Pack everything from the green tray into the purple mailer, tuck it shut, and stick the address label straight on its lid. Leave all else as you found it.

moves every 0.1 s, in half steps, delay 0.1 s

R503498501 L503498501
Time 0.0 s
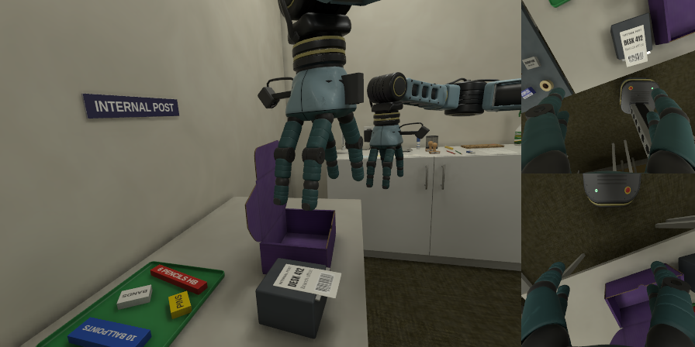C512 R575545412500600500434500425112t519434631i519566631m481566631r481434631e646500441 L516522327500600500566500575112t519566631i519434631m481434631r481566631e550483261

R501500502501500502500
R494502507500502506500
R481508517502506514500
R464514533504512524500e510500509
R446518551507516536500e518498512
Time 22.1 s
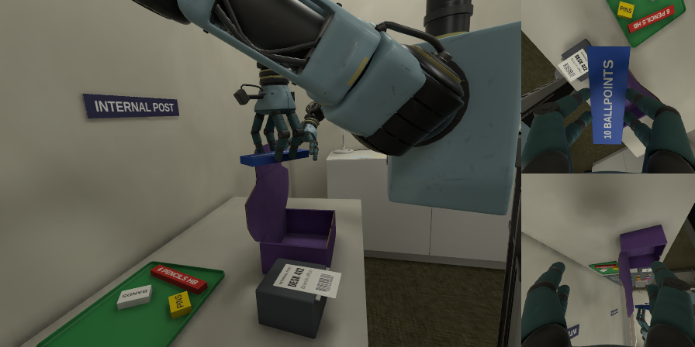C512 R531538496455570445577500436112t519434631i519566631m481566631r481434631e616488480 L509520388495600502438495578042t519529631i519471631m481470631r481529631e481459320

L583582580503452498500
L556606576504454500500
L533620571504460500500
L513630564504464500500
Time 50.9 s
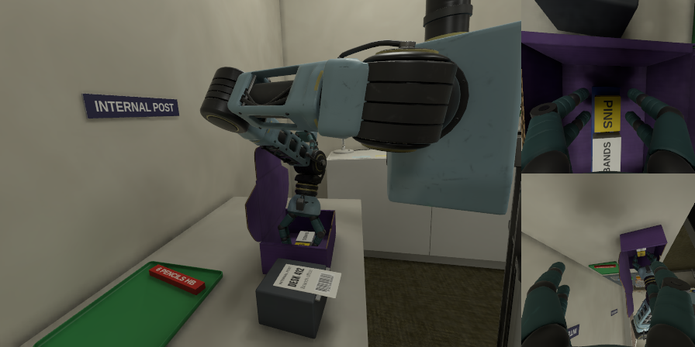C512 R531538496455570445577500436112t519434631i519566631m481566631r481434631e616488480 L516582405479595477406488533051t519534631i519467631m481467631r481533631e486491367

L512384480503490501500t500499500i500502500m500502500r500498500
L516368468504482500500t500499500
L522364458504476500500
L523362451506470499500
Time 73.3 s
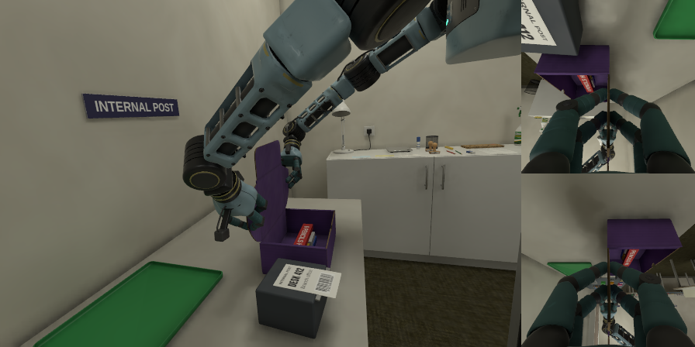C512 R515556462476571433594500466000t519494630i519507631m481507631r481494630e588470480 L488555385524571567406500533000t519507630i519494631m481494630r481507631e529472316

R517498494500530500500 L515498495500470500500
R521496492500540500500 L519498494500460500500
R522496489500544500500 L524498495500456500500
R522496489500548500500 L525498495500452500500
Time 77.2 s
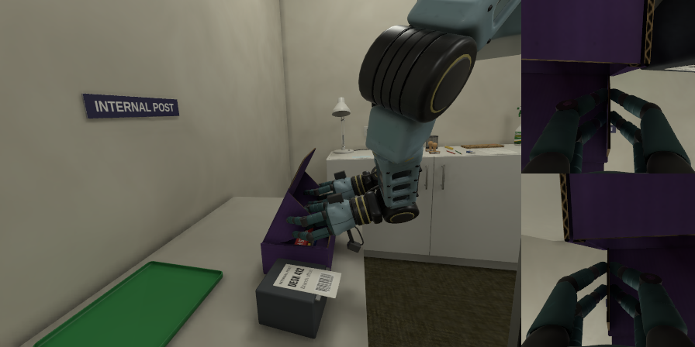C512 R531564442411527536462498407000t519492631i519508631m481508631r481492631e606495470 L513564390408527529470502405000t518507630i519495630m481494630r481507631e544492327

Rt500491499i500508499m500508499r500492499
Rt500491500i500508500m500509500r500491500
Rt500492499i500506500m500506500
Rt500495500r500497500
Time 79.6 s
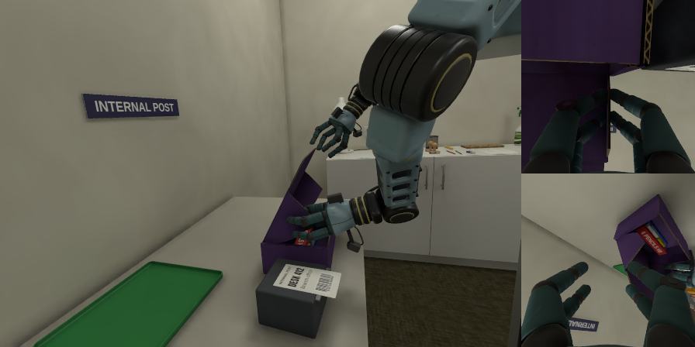C512 R541526458435576493540526412052t519466631i519534631m481534631r481466631e627448506 L513564391408527529470502405000t518507630i519495630m481494630r481507631e544492327

R369460480515466464500
R364462474518466466500
R367464468516466466500
R378468460516466466500
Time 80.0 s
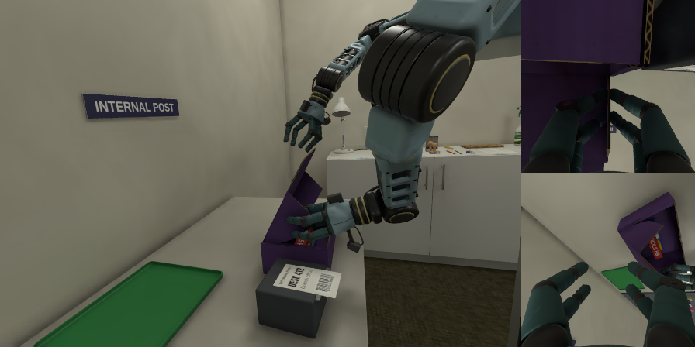C512 R520521455453587490561524424052t519466631i519534631m481534631r481466631e601436499 L513564391408527529470502405000t518507630i519495630m481494630r481507631e543492327

R392472449514466467500
R410478439514464467500
R436488425514464467500
R464496411514464467500
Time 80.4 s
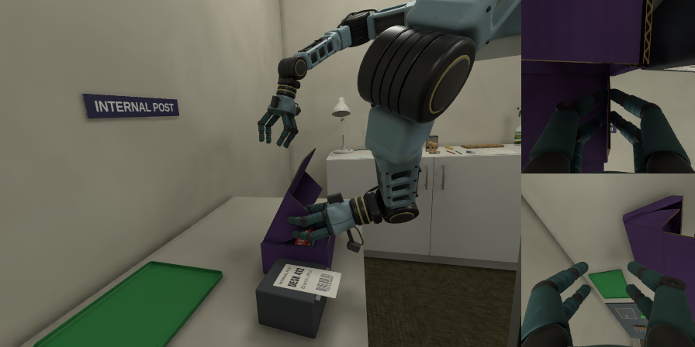C512 R504518446473596490578516439052t519466631i519534631m481534631r481466631e582435484 L513564391408527529470502405000t518507630i519495630m481494630r481507631e543492327

R498506398514466467500
R530516386514466469500e441512408
R549522382514468471500
R559526388513472473500
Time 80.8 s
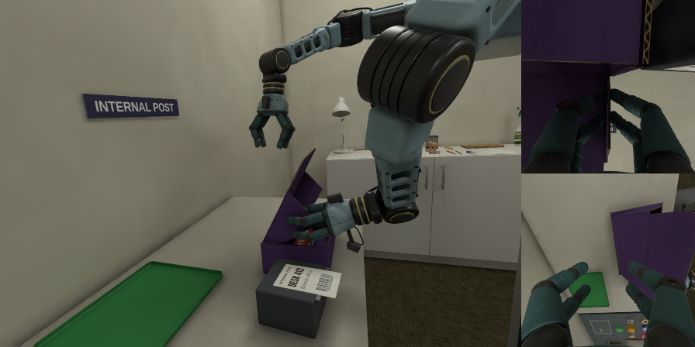C512 R505519431490599493589506454052t519466631i519534631m481534631r481466631e573437473 L513564390408527529470502405000t518507630i519495630m481494630r481507631e543492327

R559526406510478478500
R556526434505486487500
R553526459503492493500
R548528476
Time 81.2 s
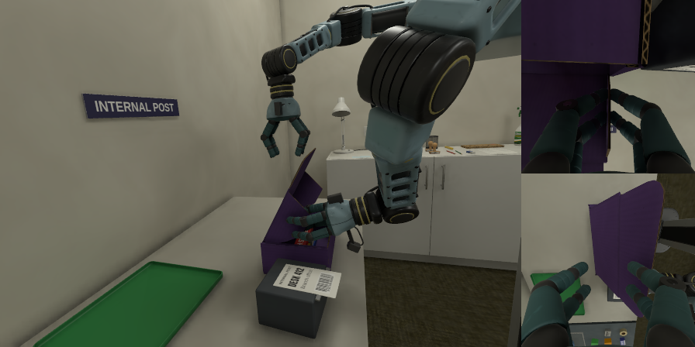C512 R515524416502600499594498466052t519466631i519534631m481534631r481466631e568439462 L512564390408527530470502405000t518507630i519495630m481494630r481506631e543493327

R543530483e500504502
R538534486e500506500 Lm500530479
R534540489
R531544490
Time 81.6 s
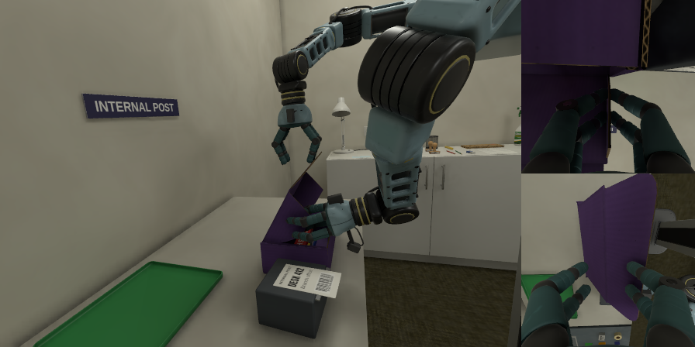C512 R520528414503600499594497466051t519466631i519532631m481532631r481466631e568439462 L513565391408527530470502405000t518508630i519495630m481494630r481506631e544492327

R525548493i500502501
R518552496i500503501m500503500
R510552498
R502552500
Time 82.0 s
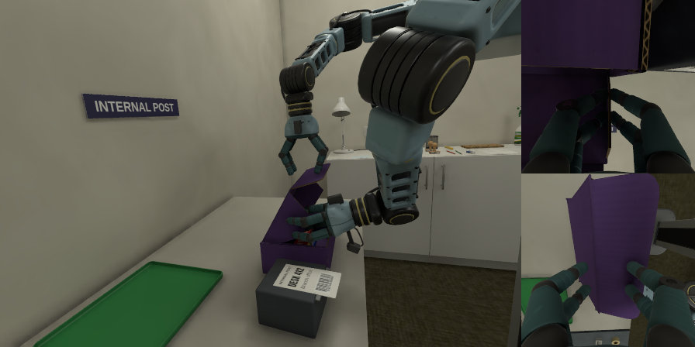C512 R524537412503600498594496466051t519466631i519533631m481534631r481466631e568444462 L512565391408527530470502405000t518508630i519495630m481494630r481507631e544493328

R498542502i500503500
R498528502m500500501
Rm500499500
Rm500499500
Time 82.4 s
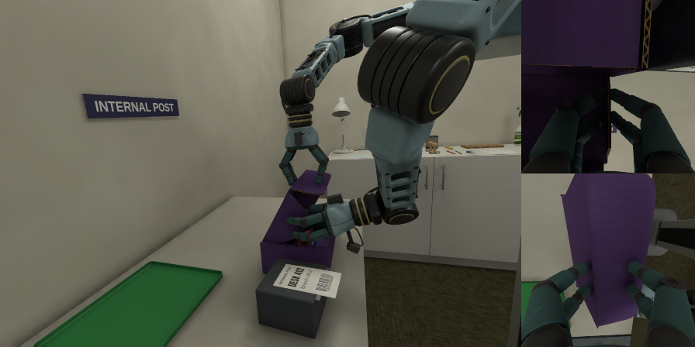C512 R523542412503600499594496466053t519466631i519535631m481534631r481466631e568448460 L512565390408527530470502405000t518508630i519495630m481494630r481507631e544492328

R502502502i500501500
Ri500499500
Lt500487493i500521488m500523485r500478487
Lt500495498i500507497m500509496r500492497
Ri500498500 Lt500501500i500499500m500499500r500501500
Lt500503500i500497500m500497500r500503500
Rm500500501 Lt500505500i500495500m500495500r500505500
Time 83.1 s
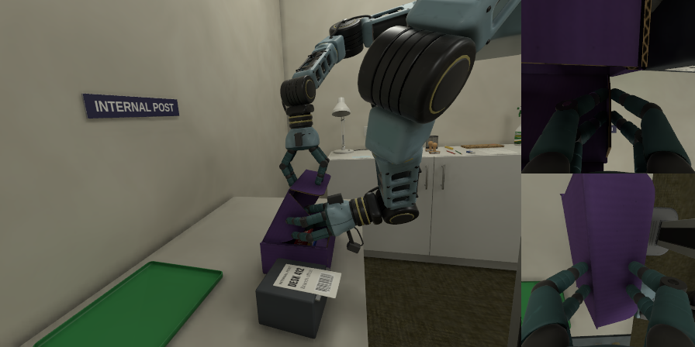C512 R524542412503600498594497466053t519466631i519535631m481534631r481466631e568448460 L512564390408527530470502405001t519510630i519493631m481492631r481509631e544492327

Ri500498500 L502498502t500507500i500491500m500492500r500508500
Lt500507500r500508499
Ri500498500 Lt500506500r500505499
L506498499t500501501r500502500
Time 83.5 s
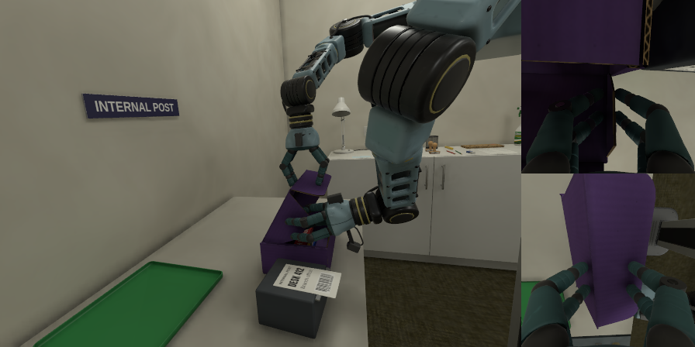C512 R524542412503600498594497466053t519466631i519534631m481535631r481466631e568448460 L512564391408527530470502405017t519518630i519485631m481485631r481516631e544492327

Ri500498500 L520494490498502500500t500498500
Rm500499500 L541488481498504500500t500497500e495496487
L562482471496506501500e498498472
R500502502 L572478463496508501500e508502458
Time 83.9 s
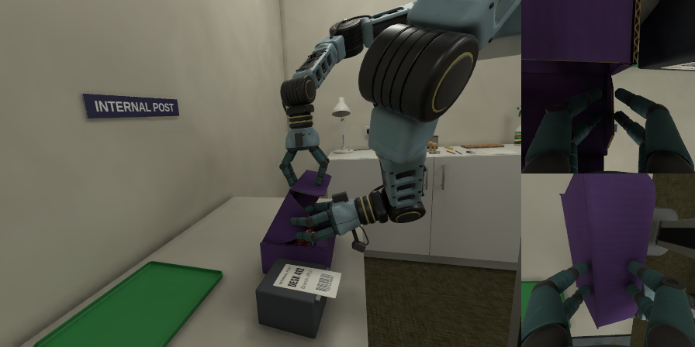C512 R524542412503600498594497466053t519466631i519534631m481535631r481466631e568448460 L517563388409527531468502405016t519516631i519484631m481484631r481517631e543492325

R497512505500500498500 L574482454496508501500e518508445
R493524507499500494500 L570486445496506503500e526510438
R489534508498500490500m500498499 L558494443e525510444
R487538509498500490500i500497500 L543500449498502502500e525508450
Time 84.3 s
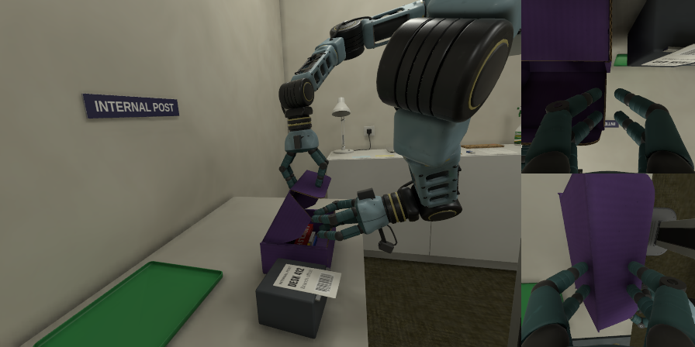C512 R523545413506600498594493466054t519465631i519535631m481536631r481466631e568451459 L529560380410528534465499406016t519516631i519484631m481484631r481517631e546493316

R486538509498500492500 L525502464e518504466
R484534511499500494500t500501500i500497500m500497500r500502500
R487524509i500497500m500498500
hold
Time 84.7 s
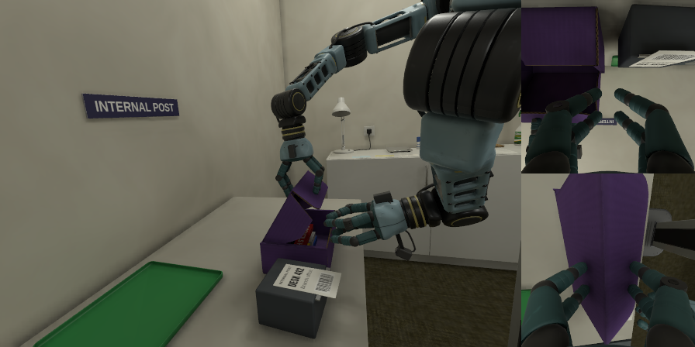C512 R521550414511599497593489466056t519465631i519537631m481537631r481465631e568456455 L532561376410528534464499407016t519516631i519484631m481484631r481517631e548494312

hold
hold
hold
R507514505504500507500
R513524505505500515500
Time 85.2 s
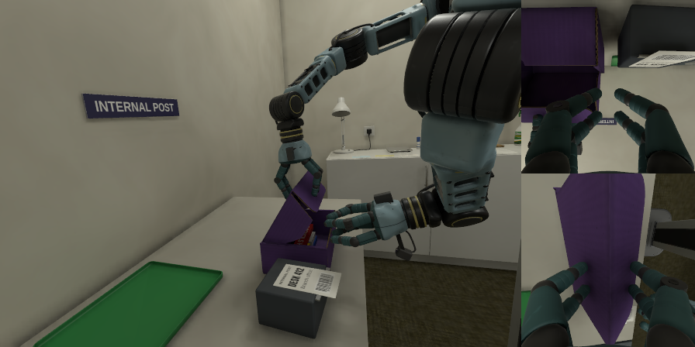C512 R520550414511599497593489466055t519465631i519537631m481537631r481466631e568456455 L532561376410528534464499407016t519516631i519484631m481484631r481517631e549494312

R521536504509500525500
R527542501510500531500e506500519
R528544498511500536500e505508515
R530542496512500538500e506516511
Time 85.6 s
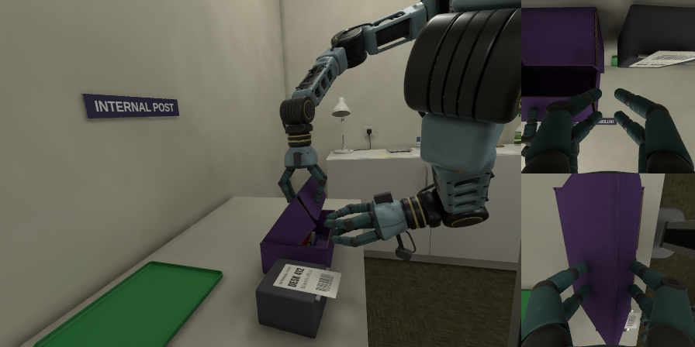C512 R523555413498600502594503466055t519466631i519537631m481537631r481466631e569456457 L532561376410528534464499407016t519516631i519484631m481484631r481517631e549494312

R524536497511500534500e508520509
R520528498509500527500e507522505
R512518500506500517500
hold
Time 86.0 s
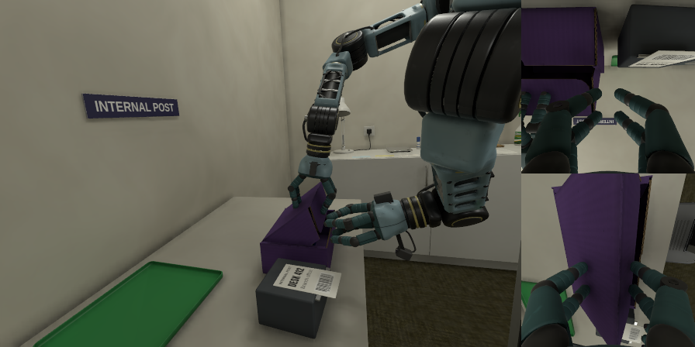C512 R526560413481598507592520467055t519465631i519537631m481537631r481466631e569458458 L532561376410528534464499407016t519516631i519484631m481484631r481517631e548494312

hold
R501504504
hold
hold
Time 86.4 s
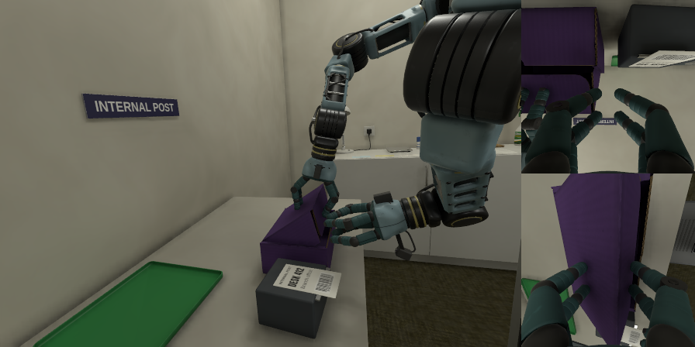C512 R527561412477597508591524467056t519465631i519537631m481537631r481465631e570459458 L532561376410528534464499407016t519516631i519484631m481484631r481517631e548494312

R505510503504500507500e507516503 L487486486492504502500t500502500i500498500m500498500r500501500
R509518502507500515500e511530502 L470470471485508505500
R513528502509500523500e517546503 L447448452473512508500e466440433
R512532500509500525500e521552502 L432434438466514511500r500501500e468424413
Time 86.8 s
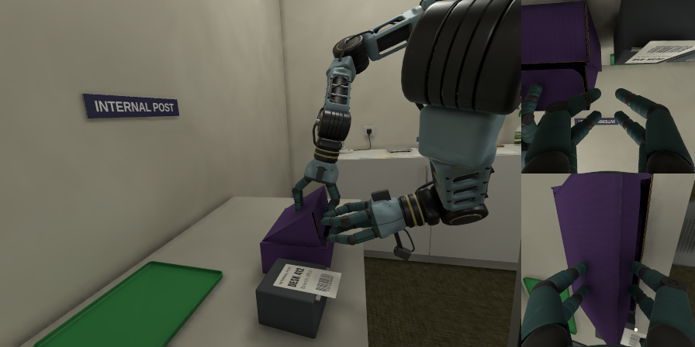C512 R528563412471595511590531468056t519465631i519537631m481537631r481465631e571462459 L528557372411529535461492408019t519518631i519482631m481482631r481517631e545489307

R512530500504500509500e516542501 L423424430462516512500
R508524500496502493500 L422422426460518514500e487402396
R504518501491502475500 L434428424460518514500e504404397
R503514504487500466500 L447436421458518515500e521412404
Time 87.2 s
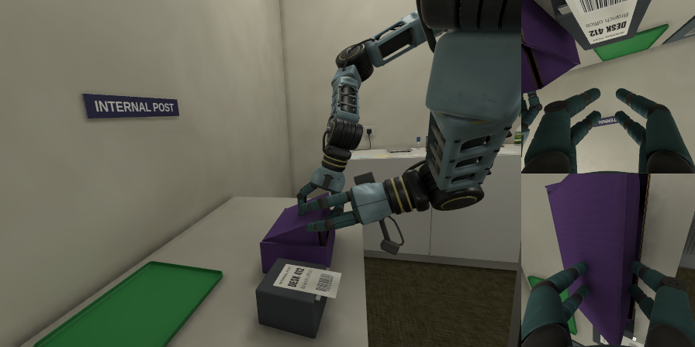C512 R529567412471595511589531467056t519465631i519537631m481538631r481465631e573467459 L516545360412531537454470417019t519518631i519482631m481482631r481518631e542474291

R501514504486500462500 L472448420458518515500e537424411
R501514504486500460500 L492460418458518515500
R499516504486500460500 L520478416460518514500
R497516505484500460500 L544492414460520514500e554454442
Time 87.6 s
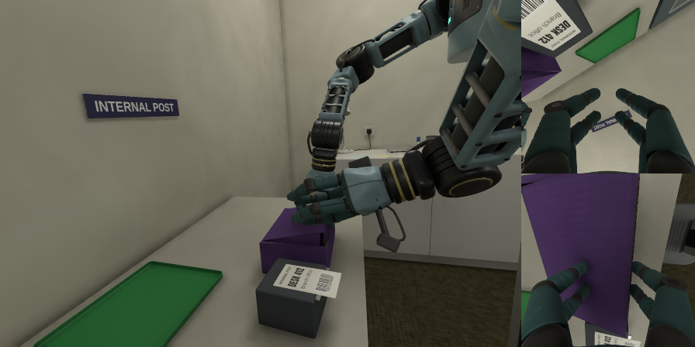C512 R530569412489599505593512466055t519466631i519537631m481538631r481466631e573468458 L512539349414533538450451429019t519518631i519482631m481482631r481518631e547465280

R497518505487500464500 L568508413460518512500
R499516504488502472500 L587520415460518512500
R500512502492500481500t500501500 L597534423460518512500
Rt500500501i500499500r500499500 L597542435460518512500
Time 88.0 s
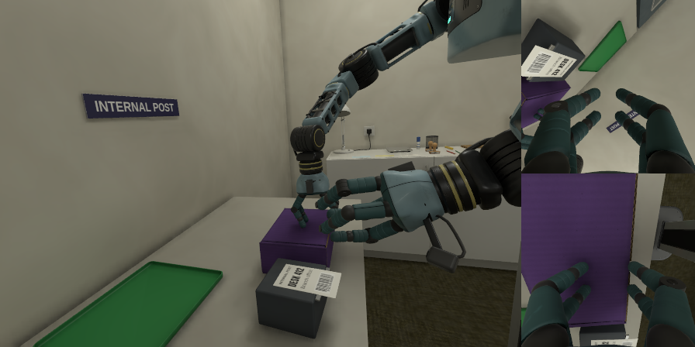C512 R529571412507600498594493466052t519466631i519534631m481535631r481466631e574472454 L523540335416536539447433448019t519518631i519482631m481482631r481518631e554458271

Rm500499500 L589548455460518514500e516532501
R504502501500500498500t500499500 L566546474466516511500
L540532488477510507500
hold
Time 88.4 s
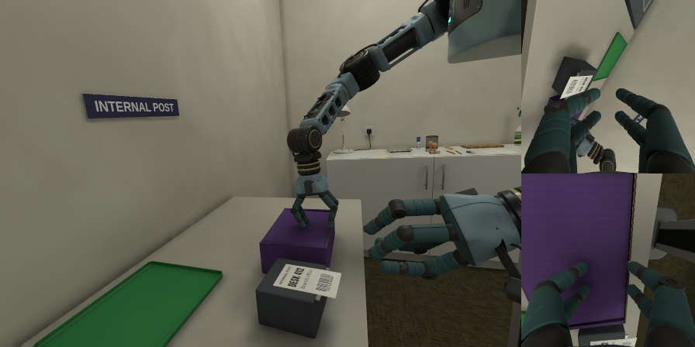C512 R529572412510599497594490466052t519466631i519534631m481535631r481466631e574473452 L536548327417539540448420469019t519518631i519482631m481482631r481518631e557462271

hold
L502500502
Rr500500501
R502498502500500500500
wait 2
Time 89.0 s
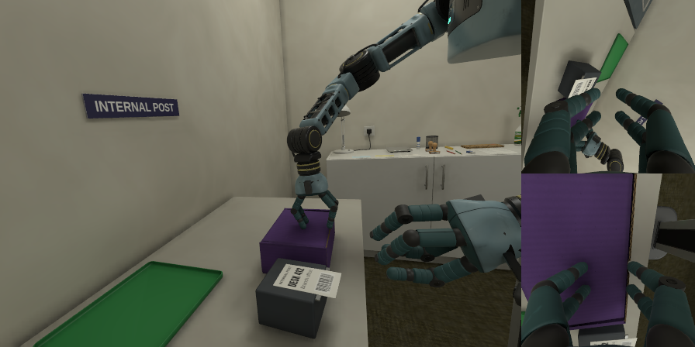C512 R529572412510599497593490466052t519466631i519534631m481535631r481466631e574474452 L537549327417539539448419472019t519518631i519482631m481482631r481518631e558464271

R502500502
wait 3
L498494500502498500500
R504500499 L486480503512496498500
L482476504516494497500
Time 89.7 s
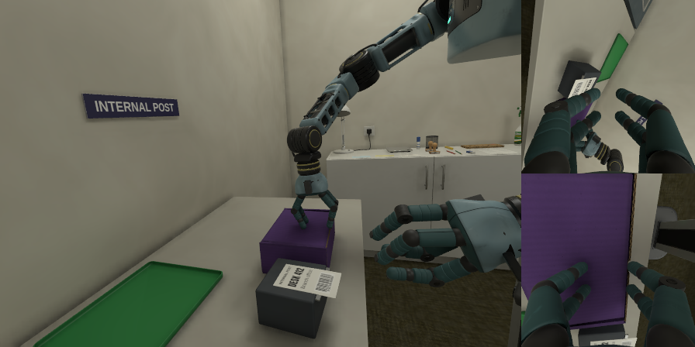C512 R529571412510599497593490466052t519466631i519534631m481535631r481466631e574473452 L536549327417539539448420471019t519518631i519482631m481482631r481518631e558463271

R506502499 L502496502502500500500
L525526501481508506500
L533550512466514511500
Rr500501500 L527564531460518512500
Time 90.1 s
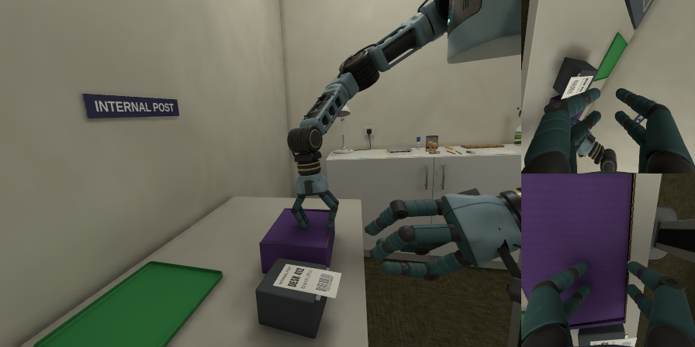C512 R530572411509600497593490466052t519466631i519534631m481535631r481465631e574473453 L537549327417539539448419472019t519518631i519482631m481482631r481518631e558465272

L508572558458518513500
R502500502498500498500 L493576577458518513500
Rr500501499 L482578591460518512500
L478574594461518510500
